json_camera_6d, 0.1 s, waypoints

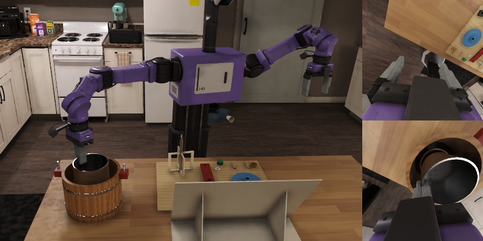R -354 138 1228, -4 91 41, 75 30 -59, 4. L 560 -122 1447, -3 91 41, -93 13 -35, 94. Base. Camera 1695, 3 -91 -41
{"right": {"position": [-0.354, 0.138, 1.228], "rotation": [0.664, -0.285, 0.691, 0.747, 0.300, -0.594], "gripper": 0.004}, "left": {"position": [0.560, -0.122, 1.447], "rotation": [0.368, 0.396, -0.841, -0.929, 0.127, -0.347], "gripper": 0.094}, "base": [0.000, 0.000, 0.000]}

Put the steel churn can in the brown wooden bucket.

{"right": {"position": [-0.354, 0.160, 1.238], "rotation": [0.656, -0.289, 0.698, 0.754, 0.293, -0.588], "gripper": 0.000}, "left": {"position": [0.560, -0.122, 1.447], "rotation": [0.369, 0.395, -0.842, -0.929, 0.128, -0.347], "gripper": 0.094}, "base": [0.000, 0.000, 0.000]}
